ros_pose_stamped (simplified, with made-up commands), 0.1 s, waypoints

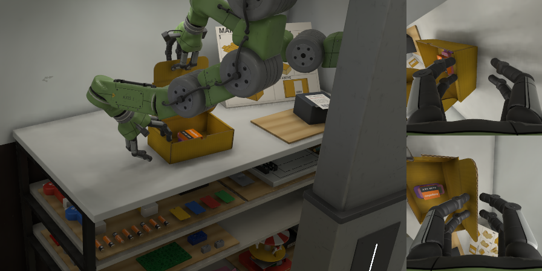R 602 61 258, 50 0 -87, 87 0 50, 17, tips 19 -16 147, 18 17 146, -18 18 146, -18 -17 146. L 492 190 54, 0 -63 -78, 1 78 -63, 64, tips 19 37 146, 18 -42 146, -18 -42 146, -18 38 146. Base. Camera -754 900 826, 73 -51 -45, -54 -84 8
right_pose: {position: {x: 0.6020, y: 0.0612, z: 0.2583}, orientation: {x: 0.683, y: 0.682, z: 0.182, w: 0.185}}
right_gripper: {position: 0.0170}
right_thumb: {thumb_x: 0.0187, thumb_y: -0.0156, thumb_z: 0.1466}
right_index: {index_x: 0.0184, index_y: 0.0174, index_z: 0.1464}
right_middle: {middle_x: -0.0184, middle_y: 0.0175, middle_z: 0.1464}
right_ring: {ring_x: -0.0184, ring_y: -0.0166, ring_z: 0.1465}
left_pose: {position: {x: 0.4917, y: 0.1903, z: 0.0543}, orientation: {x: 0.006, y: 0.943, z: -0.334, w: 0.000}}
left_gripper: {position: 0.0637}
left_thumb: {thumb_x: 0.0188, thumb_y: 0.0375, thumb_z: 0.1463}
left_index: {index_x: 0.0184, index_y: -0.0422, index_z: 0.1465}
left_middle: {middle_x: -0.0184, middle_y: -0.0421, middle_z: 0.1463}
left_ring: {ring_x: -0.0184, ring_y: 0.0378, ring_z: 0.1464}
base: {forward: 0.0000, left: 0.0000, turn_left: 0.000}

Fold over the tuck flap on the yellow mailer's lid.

right_pose: {position: {x: 0.6035, y: 0.0614, z: 0.2576}, orientation: {x: 0.684, y: 0.682, z: 0.182, w: 0.185}}
right_gripper: {position: 0.0061}
right_thumb: {thumb_x: 0.0187, thumb_y: -0.0089, thumb_z: 0.1466}
right_index: {index_x: 0.0184, index_y: 0.0121, index_z: 0.1464}
right_middle: {middle_x: -0.0184, middle_y: 0.0123, middle_z: 0.1463}
right_ring: {ring_x: -0.0184, ring_y: -0.0100, ring_z: 0.1465}
left_pose: {position: {x: 0.4898, y: 0.1878, z: 0.0466}, orientation: {x: 0.002, y: 0.947, z: -0.322, w: -0.004}}
left_gripper: {position: 0.0492}
left_thumb: {thumb_x: 0.0188, thumb_y: 0.0376, thumb_z: 0.1463}
left_index: {index_x: 0.0184, index_y: -0.0276, index_z: 0.1465}
left_middle: {middle_x: -0.0184, middle_y: -0.0274, middle_z: 0.1463}
left_ring: {ring_x: -0.0184, ring_y: 0.0381, ring_z: 0.1465}
base: {forward: 0.0001, left: -0.0006, turn_left: 0.000}
